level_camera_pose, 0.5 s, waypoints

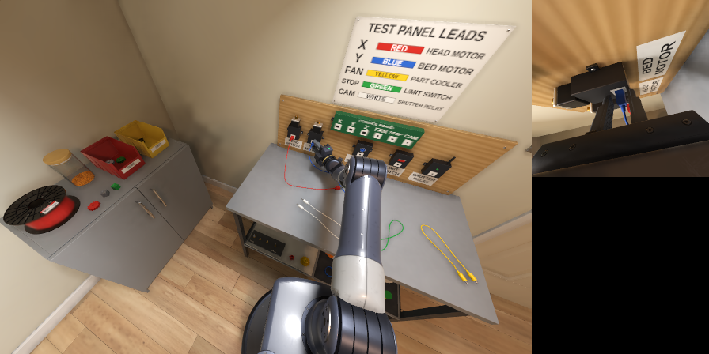R 264 611 774, -37 -2 93, 0 100 2, 26. Base. Camera 1537, 0 75 66, 100 0 0
R566653443463498593500600502026 B500500500

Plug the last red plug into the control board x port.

R565645428460500592499600500026
